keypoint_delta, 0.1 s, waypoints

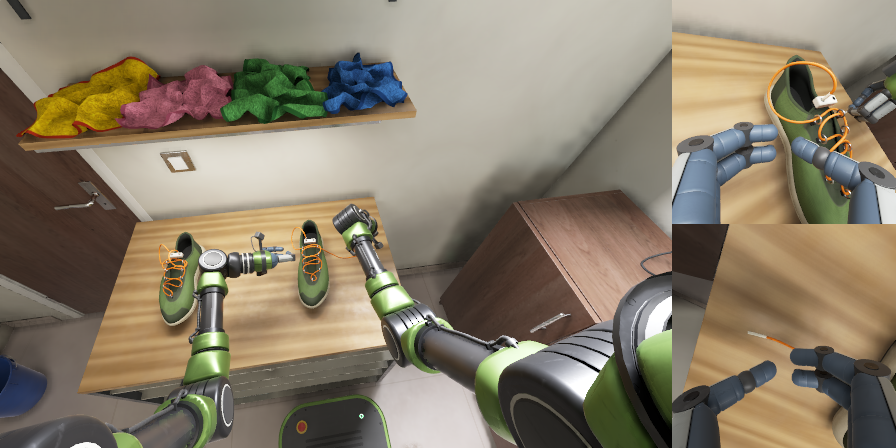R 93 857 529, 0 100 0, -76 0 -65, 13, tips 0 -16 130, 12 14 131, -12 14 130. L -162 796 475, 47 64 61, 88 -34 -32, 13, tips 0 16 129, 12 -14 131, -12 -14 131. Base. Camera 1785, 0 80 60, 100 0 0

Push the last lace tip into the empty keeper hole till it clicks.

R504506502495500498505500502t500501500i500499500m500499500 L500500500497501502505498499t500500500i500500500m500500500 B501500500
